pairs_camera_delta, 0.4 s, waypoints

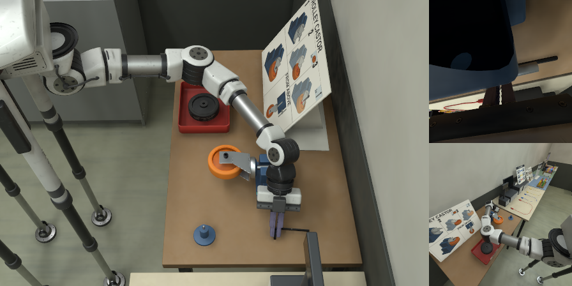R 163 236 1223, -4 95 31, 100 7 -7, 6. Camera 1150, -3 -58 -81

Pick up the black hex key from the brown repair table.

position x=-2 y=-35 z=-49 rotation rx=+12.9 ry=-11.3 rz=-14.1 grip=-6
